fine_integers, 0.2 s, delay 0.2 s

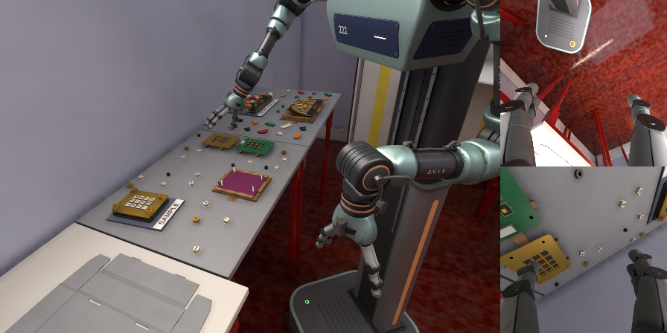R 374 -511 130, 56 -7 -83, 72 54 44, 126, tips 0 -75 146, 12 74 147, -12 74 147. L 263 249 115, 0 0 -100, -21 98 0, 126, tips 0 75 145, 12 -74 147, -12 -74 147. Base. Camera 546 602 621, -21 -82 -53, -96 28 -6
37377,-51060,13014,12526,22438,3012,12610,0,-7491,14557,1152,7366,14673,-1152,7366,14673,26261,24909,11543,3348,-31233,-48,12610,0,7514,14544,1152,-7409,14653,-1152,-7409,14653,0,0,0

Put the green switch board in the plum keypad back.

33458,-52192,10705,13212,23797,1297,12610,0,-7487,14559,1152,7360,14675,-1151,7360,14675,26251,24906,11549,3348,-31230,-36,12610,0,7515,14544,1151,-7410,14652,-1152,-7410,14652,3,18,0
